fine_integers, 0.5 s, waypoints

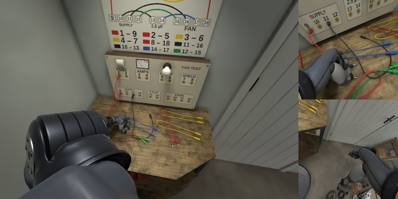R 360 -194 160, -14 -6 -99, 98 10 -14, 96, tips 15 -12 123, 21 106 124, 4 106 125, -13 107 122, -28 104 102. L 298 495 3, 21 -30 -93, -80 -59 1, 5, tips 19 -33 106, 18 -63 108, 6 -43 74, -10 -40 66, -21 -39 60. Base. Head 49 46. Camera 101 59 729, 46 53 -72, 76 -65 0
35975,-19399,15955,-20545,-22827,2055,9600,1500,-1207,12306,2110,10567,12423,396,10634,12532,-1254,10672,12162,-2815,10439,10221,29784,49522,350,26085,-13136,4922,532,1858,-3260,10607,1776,-6257,10772,597,-4326,7413,-1002,-4012,6620,-2098,-3855,5966,0,0,0,8596,7987

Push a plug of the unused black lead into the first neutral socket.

36019,-19282,15960,-20545,-22827,2079,9600,1492,-1200,12307,2113,10562,12425,393,10631,12533,-1256,10666,12164,-2815,10434,10224,28029,50242,3750,25358,-12793,6368,689,1753,-3108,10671,1791,-6093,10756,605,-4401,7417,-1009,-4002,6605,-2117,-3887,6042,29,0,-1,8572,7983
